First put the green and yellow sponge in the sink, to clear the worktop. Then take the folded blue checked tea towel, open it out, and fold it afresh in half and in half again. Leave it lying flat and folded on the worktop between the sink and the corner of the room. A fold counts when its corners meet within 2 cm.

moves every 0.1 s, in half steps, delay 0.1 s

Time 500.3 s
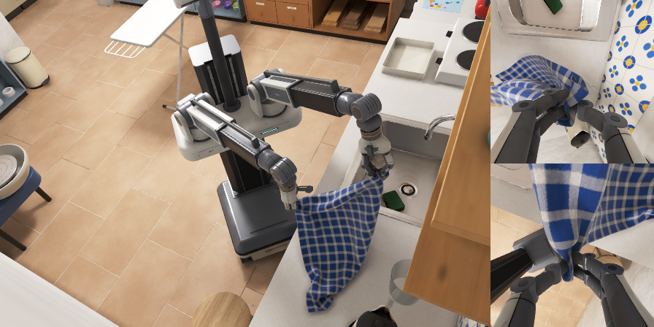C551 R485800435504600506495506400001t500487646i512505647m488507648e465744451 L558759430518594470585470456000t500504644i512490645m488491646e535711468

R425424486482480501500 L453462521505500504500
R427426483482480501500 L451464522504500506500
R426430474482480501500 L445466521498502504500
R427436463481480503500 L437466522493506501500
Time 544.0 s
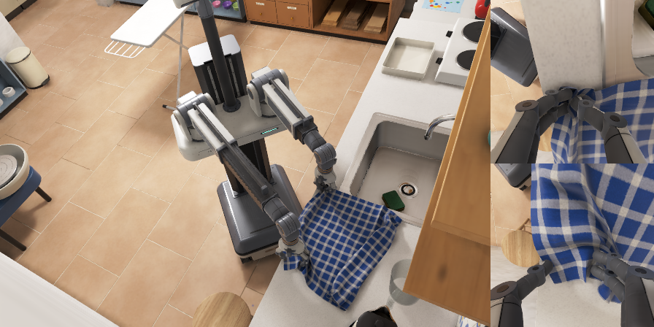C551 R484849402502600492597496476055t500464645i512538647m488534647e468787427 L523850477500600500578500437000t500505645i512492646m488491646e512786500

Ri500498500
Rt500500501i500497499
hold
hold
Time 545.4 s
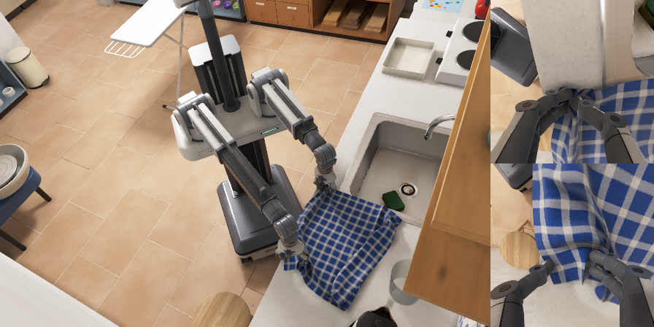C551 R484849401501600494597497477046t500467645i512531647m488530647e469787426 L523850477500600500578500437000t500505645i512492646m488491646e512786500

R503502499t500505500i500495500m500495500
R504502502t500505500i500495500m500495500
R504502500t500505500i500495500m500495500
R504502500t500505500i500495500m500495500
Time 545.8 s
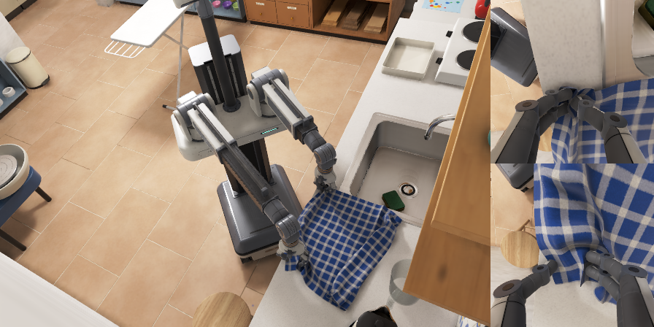C551 R484850401501600494597498477037t500472645i512526647m488525647e470787426 L523850477500600500578500437000t500505645i512492646m488491646e512786500

Rt500505500i500495500m500495500
R504502502t500505500i500495500m500495500
Rt500505500i500495500m500495500
R504504502t500504500i500495500m500495500
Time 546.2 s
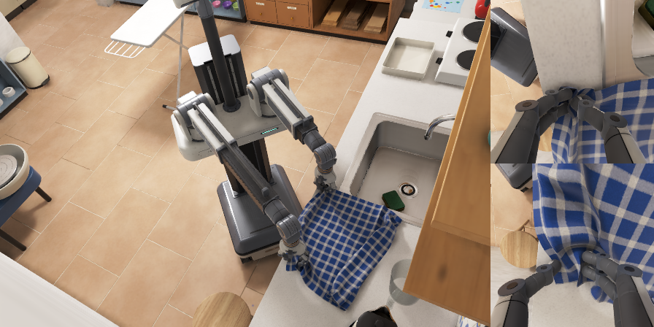C551 R485850401501600494597498477027t500477645i512521647m488520647e470787426 L523850477500600500578500437000t500505645i512492646m488491646e512786500

Rt500504500i500495500m500495500
Rt500504500i500495500m500495500
Rt500504500i500495500m500495500
Rt500504500i500495500m500495500
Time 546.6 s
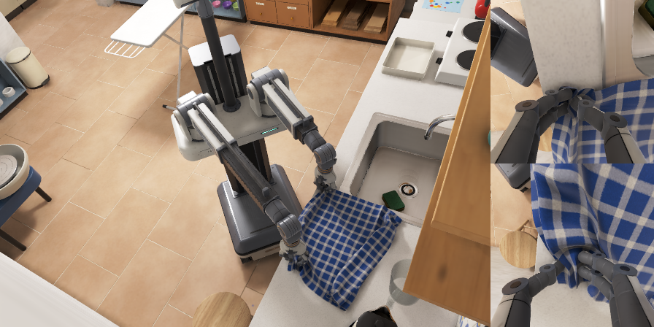C551 R485850401501600494597497477015t500482645i512515646m488514647e470787426 L523850477500600500578500437000t500505645i512492646m488491646e512786500

Rt500503501i500496500m500495500
Rt500503501i500496501m500495500
Rt500503501i500496501m500495500
Rt500504500i500496500m500495500
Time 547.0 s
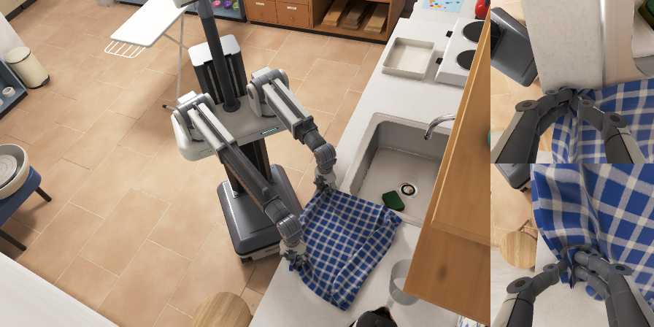C551 R485849401501600494597497477007t500486645i512510647m488509647e470787426 L523850477500600500578500437000t500505645i512492646m488491646e512786500

Rt500505500i500495500m500495500
Rt500505500i500495500m500494500
R500498500499498497500i500495500m500494499 L500498500
R500490500495498496500t500499500i500495500m500493499 L500490500
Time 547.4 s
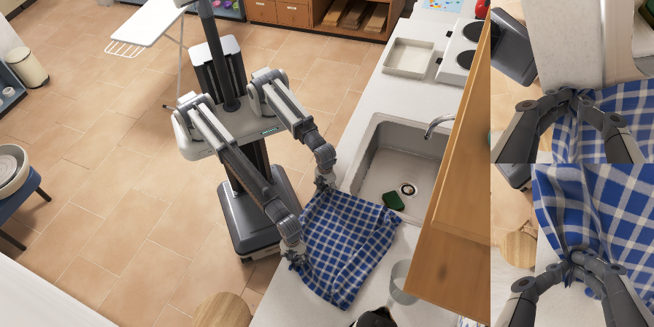C551 R485849401501600494597497477001t500489646i512506647m488506648e470787426 L523850477500600500578500437000t500505645i512492646m488491646e512786500

R498474499495502496500i500494500 L500472500
R493448497496504498500t500512495i500491496m500489495 L499446497500498500500
R488430488497506497500t500525488i500484491m500483490 L497430492500496500500
R481426478495510496500t500534480i500478485m500476484 L496428485500494500500
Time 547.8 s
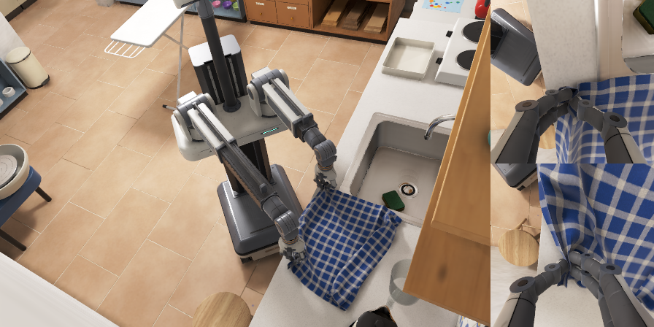C551 R485843400503600491597495476000t500487646i512503647m488503648e469783427 L523842476500600500578500438000t500505645i512492646m488491646e512782500

R478428471494514493500m500475485 L494430480500492500500
R478430471493516492500i500478487m500475485 L495430478500492500500
R480432471491516491500t500531481 L495432478500492500500
R481438474491514491500i500479487 L496438480500494500500
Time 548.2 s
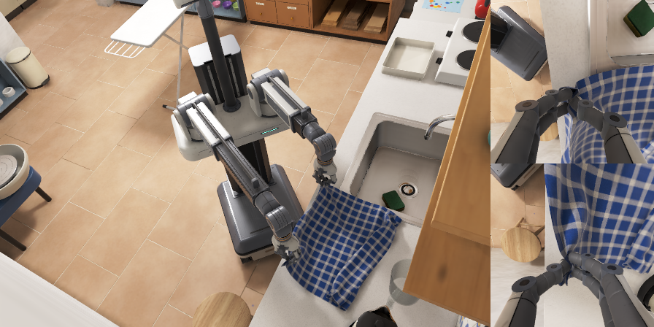C551 R480827393508599485593488466000t500489646i512503646m488504647e463768424 L522827471500600500582500443000t500505645i512492646m488491646e511768494

R484448477493512492500 L496448485500494500500
R488460484495510496500 L496460489
R491472490497506497500 L498474495500496500500
R495486498 L499486497
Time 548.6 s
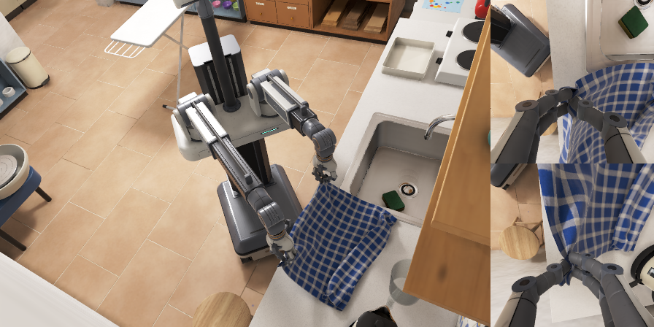C551 R478819389510598481590483460000t500489646i512503646m488504647e459762423 L522819469500600500584500445000t500505645i512492646m488491646e511762492

R497494501498500499500
hold
hold
hold
hold
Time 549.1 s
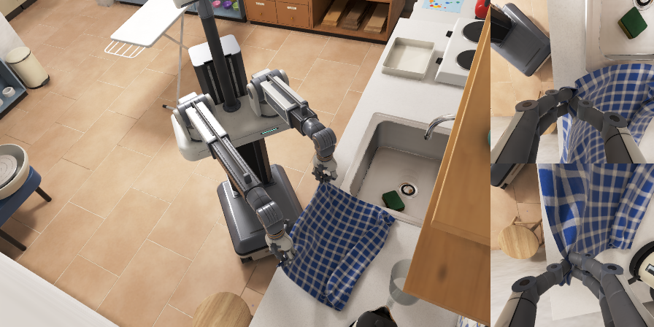C551 R478818389511597480590482460000t500489646i512503646m488504647e459761423 L522818468500600500584500446000t500505645i512492646m488491646e511761491

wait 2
R487480501498502499500 L488480503498500499500
R472460499496504498500 L475460502494502499500
R455434497493504497500 L458436501490502498500
R446418498492504499500 L449420501487502499500
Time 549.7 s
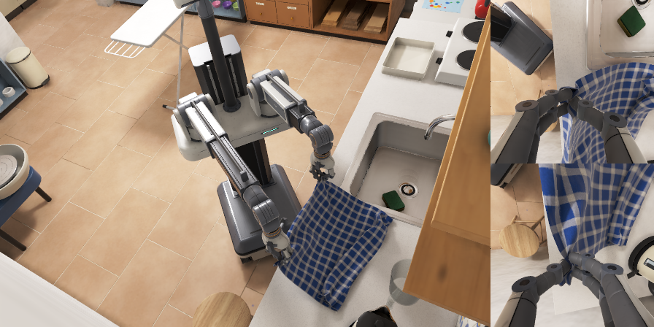C551 R473811388511597478589480459000t500489646i512503646m488504647e454755424 L518811468501600497584497445000t500505645i512492646m488491646e507756493

R441408495490506498500 L442410503486502498500
R439408495490506498500 L442408503486502498500
R439408495490506498500 L442410503486502498500
R441408495490506498500 L445410502486502498500
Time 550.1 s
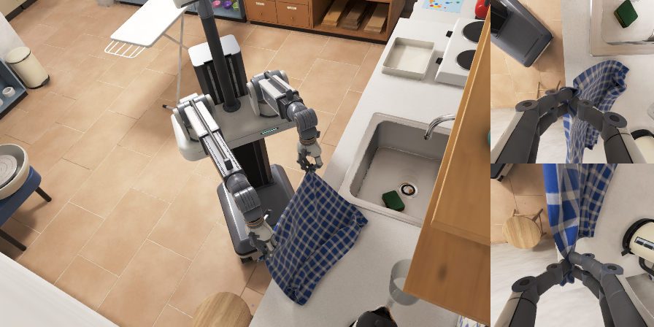C551 R462795387512595472587476457000t500489646i512503646m488504647e446745426 L507795468502599488583491445000t500505645i512492646m488491646e500745497

R441410495490506498500 L444410503486502498500
R442410494490506498500 L445410502486502498500
R440408493490506498500 L444410499487502501500
R441408489487506499500 L445410495487502501500
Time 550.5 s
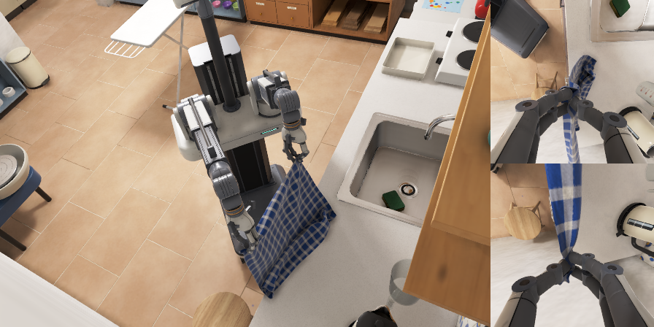C551 R451777385513593465585472455000t500489646i512503646m488504647e436730428 L496777467504597478582484445000t500504645i512492646m488491646e490732502

R443412481481506498500 L447410485489504500500
R447414472475504498500 L449412473491504500500
R447414466470504498500 L450412465492506503500
R448414464469504497500 L453414464492506503500
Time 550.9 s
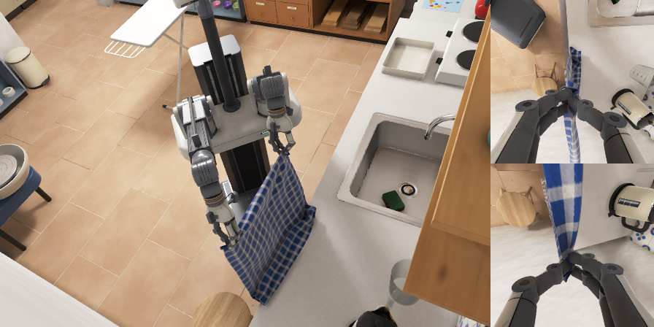C551 R438757379513585450583463458000t500489646i512503646m488504647e424715431 L483756461503595470580480444000t500504645i512492646m488491646e480714500

R448414464469506497500 L453414464492506503500
R448414464469506497500 L453414464493506501500
R450414465469506497500 L452412461493508501500
R452418465469504497500 L453414464492508503500
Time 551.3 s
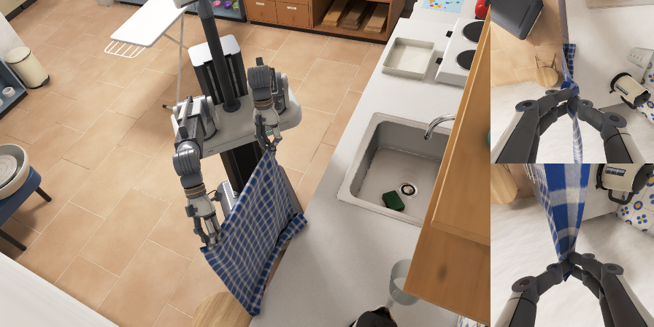C551 R429741372513574434580453463000t500489646i512503646m488504648e417709433 L475741454501594466578478442000t500504645i512492646m488490646e475702495

R456432471475504498500 L460430471492506503500
R469456482483504499500 L472454483493502501500
R495506506504502502500 L499506508493498501500
R520554529523498503500 L522556534495494502500
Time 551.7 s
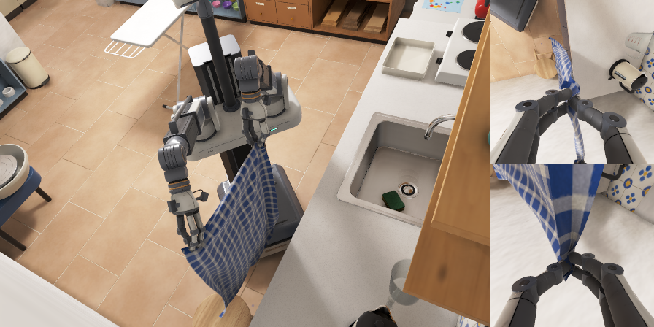C551 R421731367512565425579448467000t500489646i512503646m488504648e410704434 L467730449499592461577476441000t500504645i512492646m488490647e469691492

R537582540533496504500 L535588549496494500500
R538590543536496503500 L538592552496492498500
R537590545538498504500 L537592549496492498500
R537590545537496506500 L537592549497492501500
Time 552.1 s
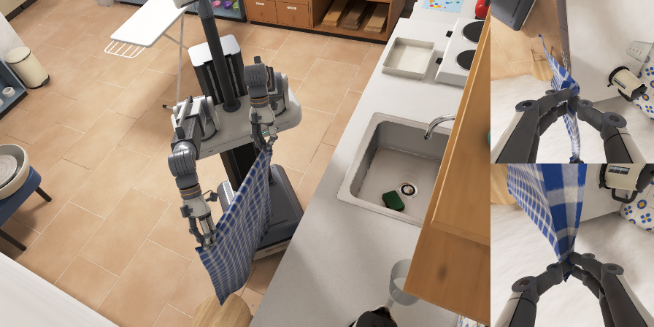C551 R427746374512579440580457459000t500489646i512503646m488504648e414708433 L473746457500591458579474445000t500504645i512492646m488490647e473705500

R541590545537496506500 L542592549502492501500
R544588544535494505500 L542590547511492500500
R547586543532494506500 L544586544520492500500
R549586542532492508500 L547584541526492501500
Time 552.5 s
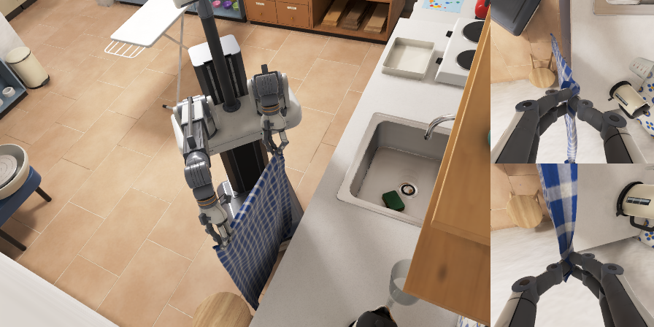C551 R435764383510591461583471453000t500489646i512503646m488504648e422717429 L481765467502592462582477448000t500504645i512492646m488490646e478722510

R548580539529492509500 L545576537529492500500
R544572535525494507500 L540566533528494501500
R533556530520496505500 L532552527522496501500
R524540524516496503500 L523536521515496500500m500524488
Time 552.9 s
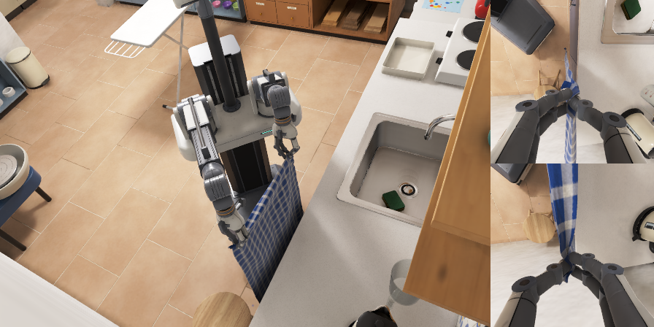C551 R444780390507597478586483452000t500489646i512503646m488504648e431728426 L490780474502598480585488449000t500504645i512492646m488490646e484733508

R513520515 L511518514
R506506507
hold
hold
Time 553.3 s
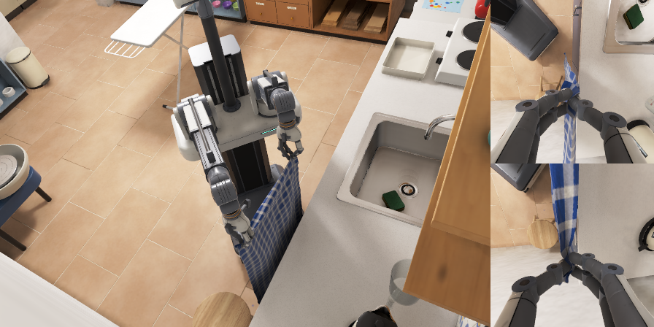C551 R447784392506598484587487453000t500489646i512503646m488504648e434732425 L493784476502599485586490449000t500504645i512492646m488490646e487736507

hold
hold
L499498502
hold
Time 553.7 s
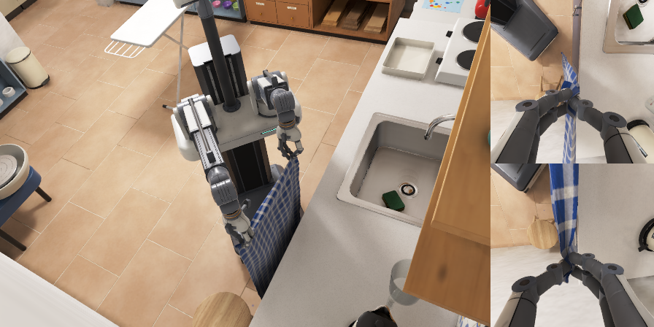C551 R447784393506599484587487453000t500489646i512503646m488504648e434732425 L492784476503599485586490449000t500504645i512492646m488490646e487736507

hold
hold
hold
hold
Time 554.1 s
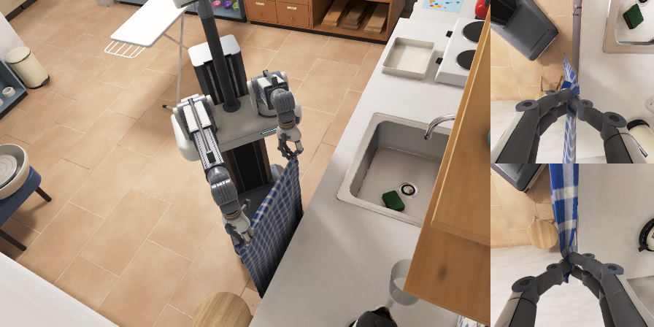C551 R447784393506599484587487453000t500489646i512503646m488504648e434732425 L492784476503599485586490449000t500504645i512492646m488490646e487736507

hold
hold
hold
hold
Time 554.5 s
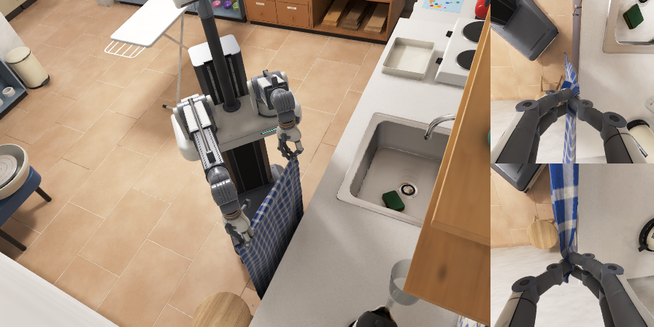C551 R447784393506599484587487453000t500489646i512503646m488504648e434732425 L492784476503599485586490449000t500504645i512492646m488490646e487736507

R513494495496500498500 L512494497
R527490488491502496500 L527490488503500499500
R546484481486504492500 L547484479503498499500
R556480477482504487500 L558480473503498499500
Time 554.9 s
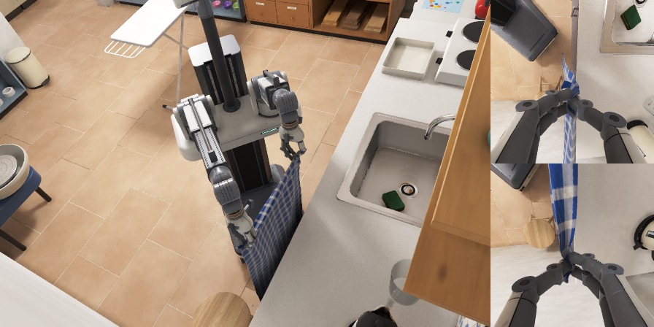C551 R452783390509597479586482452000t500489646i512503646m488504648e437731425 L498783473503599486586490450000t500504645i512492646m488490646e491735503

R564480474480502487500 L563478471503498499500
R563480471480504487500 L566480470503498499500
R563480471480504487500 L566480470503498499500
R563480471480504487500 L566478470503498499500
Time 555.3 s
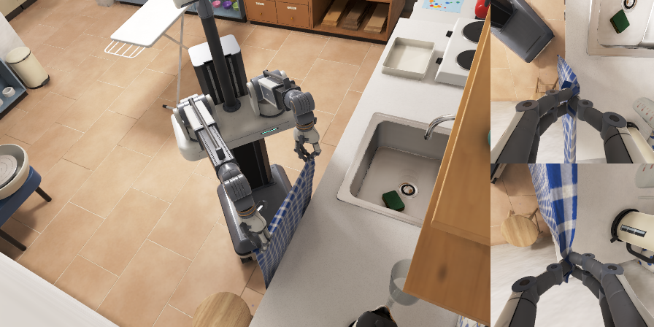C551 R465779384517592465582468454000t500489646i512503646m488504648e445731427 L511779467503599488586491450000t500504645i512492646m488490646e502730495

R562478473478504486500 L563476471503498497500
R562476473478504486500 L561474470503498497500
R560472474477504483500 L561470472501498498500
R557468475477506479500 L560466474499498497500
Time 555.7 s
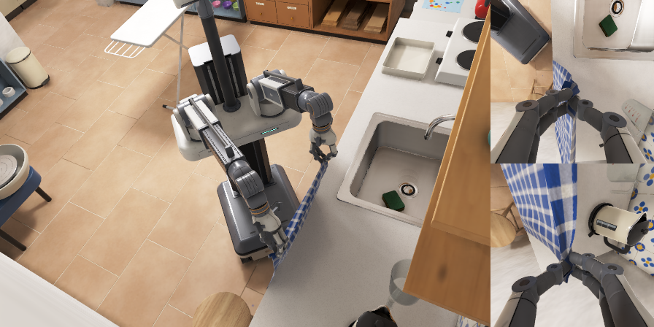C551 R477775378524585453578455457000t500489646i512503646m488504648e450731428 L523775461504599491587492451000t500504645i512492646m488490646e510727489

R554464476476506474500 L557462475
R553460475477506472500 L555458474497500497500
R553460475475506472500 L553456473
R553458475475506472500 L553456475497500497500
